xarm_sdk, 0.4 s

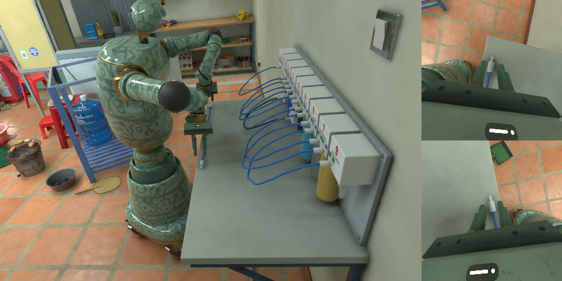R 335 -311 57, -1 -50 -87, -100 0 1, 26. L 337 212 57, 0 50 -86, 100 -1 -1, 26. Base. Camera 498 -1185 664, -11 84 -53, 99 6 -11
right.set_servo_cartesian([334.6, -310.9, 57.1, 179.4, -30.1, -89.7])
right.set_gripper_position(202)
left.set_servo_cartesian([336.6, 211.7, 56.9, -179.5, -30.2, 89.2])
left.set_gripper_position(201)
base.move(0.0, 0.0, 0.0)

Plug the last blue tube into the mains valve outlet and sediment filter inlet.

right.set_servo_cartesian([336.6, -309.4, 32.3, 179.4, -30.1, -89.7])
left.set_servo_cartesian([338.3, 209.8, 31.6, -179.4, -30.3, 89.7])
